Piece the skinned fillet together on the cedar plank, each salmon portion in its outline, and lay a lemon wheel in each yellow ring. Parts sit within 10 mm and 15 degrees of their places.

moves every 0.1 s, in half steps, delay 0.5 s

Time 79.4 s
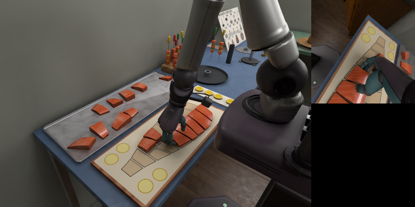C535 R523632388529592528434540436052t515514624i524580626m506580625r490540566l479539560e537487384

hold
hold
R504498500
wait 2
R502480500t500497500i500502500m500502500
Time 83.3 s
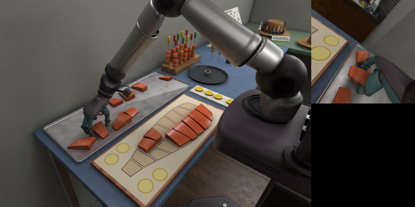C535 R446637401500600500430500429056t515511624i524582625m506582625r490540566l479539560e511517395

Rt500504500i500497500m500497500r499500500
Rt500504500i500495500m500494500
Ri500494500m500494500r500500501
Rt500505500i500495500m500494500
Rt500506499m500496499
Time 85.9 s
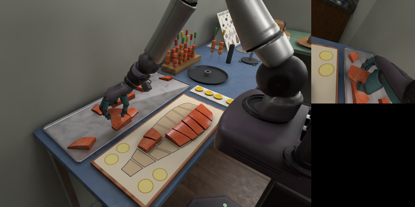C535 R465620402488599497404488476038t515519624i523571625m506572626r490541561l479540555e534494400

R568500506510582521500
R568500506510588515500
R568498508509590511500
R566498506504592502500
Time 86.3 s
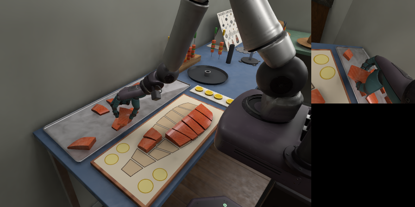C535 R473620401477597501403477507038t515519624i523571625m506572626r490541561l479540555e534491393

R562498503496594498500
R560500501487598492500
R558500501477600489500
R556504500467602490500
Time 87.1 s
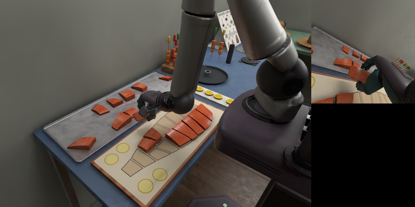C535 R494619405485594529456467583038t515519624i523571625m506572626r490541561l479540555e527493368

R546524503477596507500
R536526502487574507500
R524524501494550503500
R512518499498526502500
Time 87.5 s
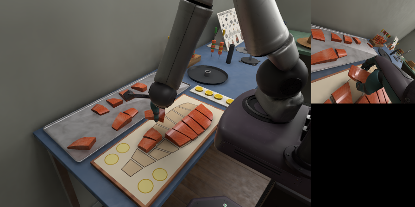C535 R504620405501599513510487599038t515519624i523571625m506572626r490541561l479540555e531489371

hold
hold
hold
hold
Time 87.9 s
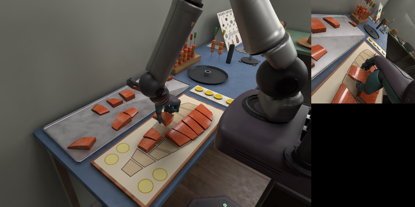C535 R511624405501600501556499583038t515519624i523571625m506572626r490541561l479540555e530491380

R504518502
R504538502500502500500
R502546500
R502542500
R502526500
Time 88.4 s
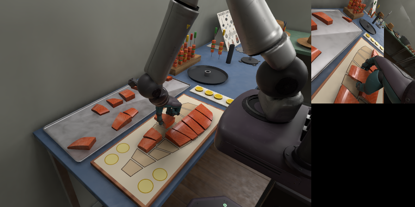C535 R512626405500600500563499578038t515519624i523571625m506572626r490541561l479540555e528493382

hold
hold
hold
hold
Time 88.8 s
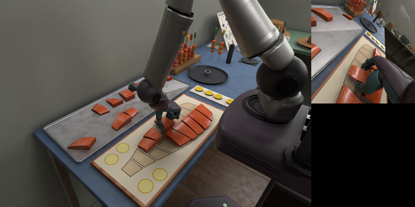C535 R512632405501600500563499577038t515519624i523571625m506572626r490541561l479540555e524496382

R502500498t500504499i500498500m500498499
R502500498498498502500t500500499i500503500m500502500r500500502l500500502
R502496498489494511500t500495500i500508500m500507500r500501503
R504492500476490519500t500494500i500509500m500508500r500500504
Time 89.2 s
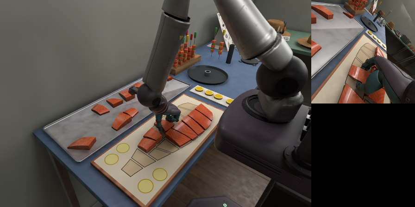C535 R512635405501600500563499577038t515519624i523571625m506572626r490541561l479540555e522499382

R506488501465486526500m500506500r500500502l500500502
R506486499460484530500r500500502
R501486492463486528500r500499502
R498488486469488523500l500499501
R492492481480492514500
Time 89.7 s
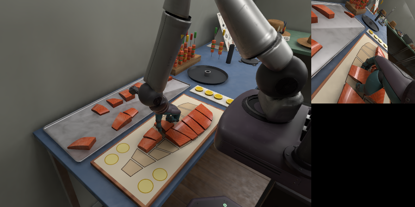C535 R512635405498600497562504578046t515516624i524576625m506577626r490541563l479540557e522498383

R492496481489496507500
Rl500500501
hold
hold
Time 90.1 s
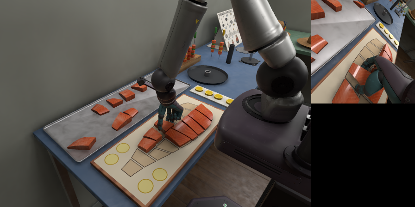C535 R512633404484595475553530580054t515513624i524581626m506581626r490540566l479540558e533491391

R502498498
hold
hold
hold
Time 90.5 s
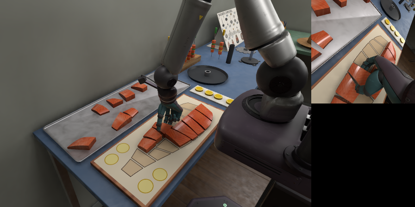C535 R510632401480593468549537579054t515512624i524581626m506582626r490540566l478539559e537490394

R504480502t500498501i500502500m500502500
R505460509
R499446522502502500500t500499500e549468494
R491444543506502499500
R477456578510504497500
R467470609515508496500
R459484632517510496500
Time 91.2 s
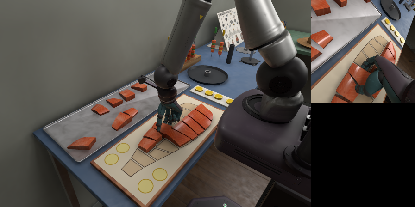C535 R510631400480593468549537579055t515512624i524581626m506582626r490540566l478539560e537489394

R455492644519510494500
R455496648519510494500
R455498650519510494500e461544540
R455498650521510494500
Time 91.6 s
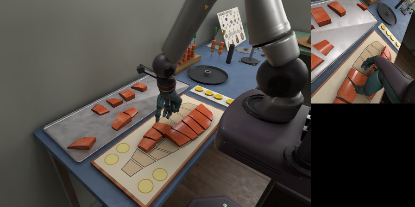C535 R508623407481594471550535579058t515511624i524583626m506583626r490540566l478539560e544485394

R453498650521510494500
R453498648521510494500
R453498648519510494500
R455504646519508494500
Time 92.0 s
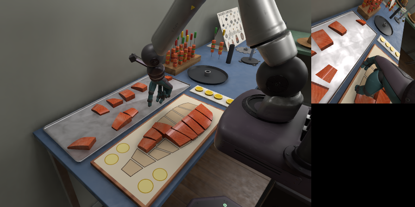C535 R501621430482597481556525579058t515511624i524583626m506583626r490540566l478539560e541489401

R456510640519508494500e453582545
R462522620517506494500
R469532597515506496500
R481536564
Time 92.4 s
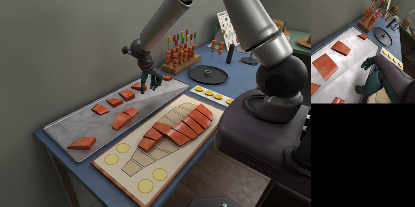C535 R492621455485599493561515578058t515511624i524583626m506583626r490540566l478539560e535498408

R490532537506502499500
R496520516
hold
hold
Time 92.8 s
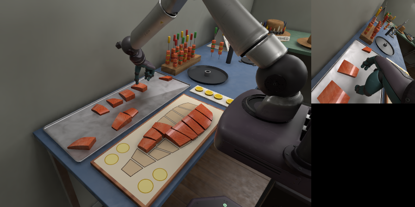C535 R485623479489599503565504576058t515511624i524583626m506583626r490540566l478539560e528511416

hold
hold
hold
R502522498
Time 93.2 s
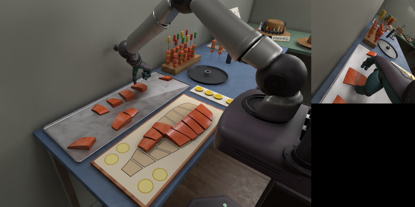C535 R482628488491599507566500575058t515511624i524583626m506583626r490540566l478539560e524520420

R502542498
R502554498
R502548498
R502530498
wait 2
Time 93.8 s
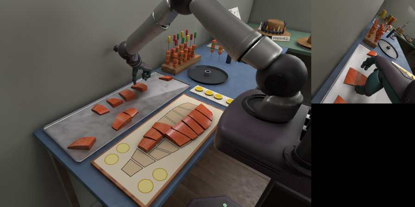C535 R482629488491599508566500575058t515511624i524583626m506583626r490540566l478539560e524520420

R502500500
hold
Rm500500499
Rt500512500i500488500m500488500
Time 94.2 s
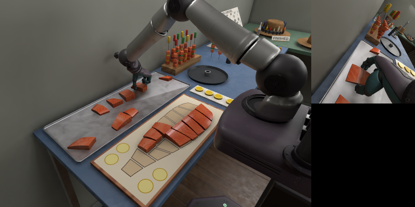C535 R482637488491599508566500575058t515511624i524583626m506583626r490540566l478539560e522526421

Rt500504500i500498500m500498500r500500499l501500499
Rt500505500i500499500m500498500r500500497l501500498
R502498498t500505499i500498499m500498499l501500497
Rr500500497
Rl500500498
Rr499501498l500501498
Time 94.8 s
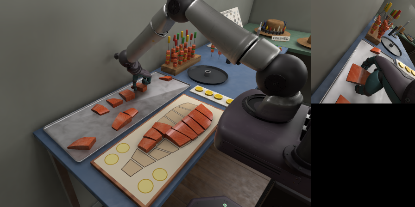C535 R482638488491599508566500575053t515513624i524580626m506581625r490540566l478539560e521526421

hold
hold
R502496500r500501499
R502484500
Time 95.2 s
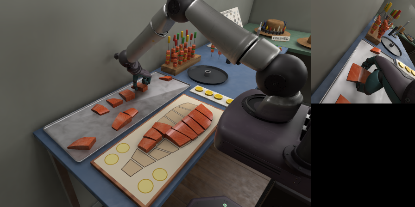C535 R482638488491599508566500575044t515518624i524577625m506576625r491540563l479539557e521526421

R502464500
R505446493e510462485
R512432481
R526432453
R546438417
R562456384t500503500
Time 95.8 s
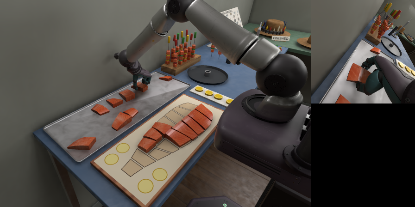C535 R482637488491599508566500575044t515519624i524577625m506576625r490541561l479540555e522526421

R572474365500502500500e523414426
R577488356e519426422
R579496352
R580498350t501504500i499497500m500498500
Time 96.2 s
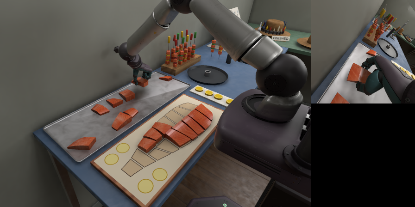C535 R483628485491599508566500575044t515519624i524577625m506576625r490541561l479540555e524517418

R581498352
R579498352
R579500354i500497500m500498500e518462430
R574504364t500504499
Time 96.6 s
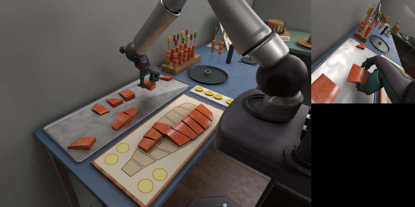C535 R494622465490599508567500575043t515519624i524577625m506576625r490541561l479540555e528502406

R564510381
R551516409498502500500
R533522441
R520520468
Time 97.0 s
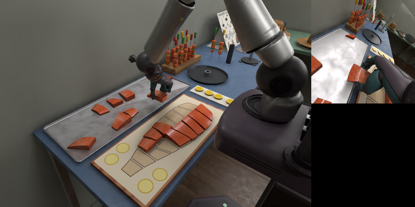C535 R507622440490599509567500574042t515519625i523576625m506575625r490541561l479540555e532493394

Rt500504500
hold
hold
Ri500497500m500498500
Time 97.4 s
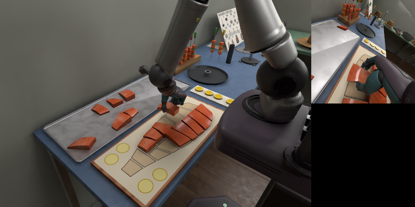C535 R517623419490599509567500574042t515519624i524576625m506575625r490541561l479540555e533489385

hold
R502502500t500505499
R504520500m500497499
R504538502i500497499
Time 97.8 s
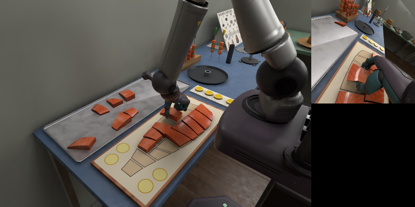C535 R519626415491599508567500574042t515519624i524576625m506575625r490541561l479540555e531491383

R506546503
R504540502
R504526500
hold
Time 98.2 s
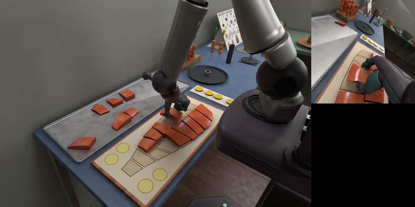C535 R519626415491599508567500574041t515519624i524576626m506575626r490541561l479540555e531491383

R502504498
hold
hold
hold
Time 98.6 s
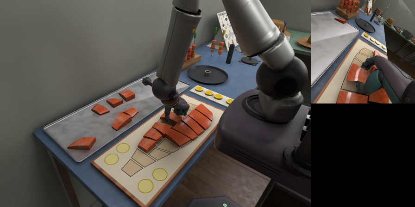C535 R520633415491599508568500574040t515520624i524575625m506574625r490541561l479540555e525496384

Rt501504500i499498500m500499500
R504496500498502502500t500499500i499501500m500502500r500500502l500500502
R504492502489502511500t500494500i500505500m500506500r500500503l500499504
R502488504477504522500t500493500i500506500m500507500r500501503
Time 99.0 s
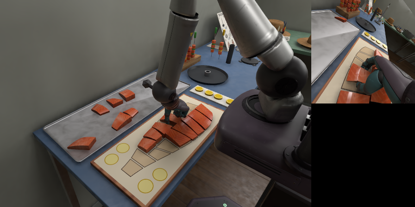C535 R520635415491599508567500574040t515520624i524575625m506574625r490541561l479540555e524497384

R501486506468506531500t500494500r500500502
R500486504464508536500t500497500r500500502
R494486497468506535500r500499501
R489488489475504527500r500499501
R486492484484502518500
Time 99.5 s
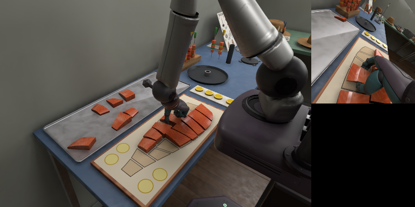C535 R520634415489599506568503573045t515517624i524577625m506577625r490541563l479540557e525496385

R488496483
R491498487
hold
hold
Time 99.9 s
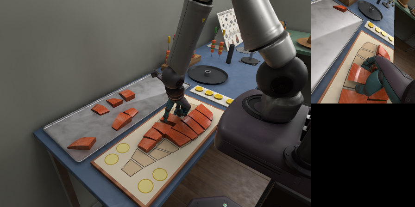C535 R519632415471595489568528568055t515512624i524582625m506582625r490541565l479539559e536490393

hold
hold
R504478502t500495500i500504500m500504500
R503456506
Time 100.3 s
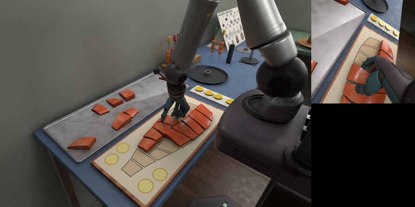C535 R516631412464592482566538565056t515512624i524582625m506582625r490540566l479539559e539488395

R487444523502500496500e551470498
R467446545507502493500
R435462573509502489500m500501500
R410478598514502485500
R396490617516504482500
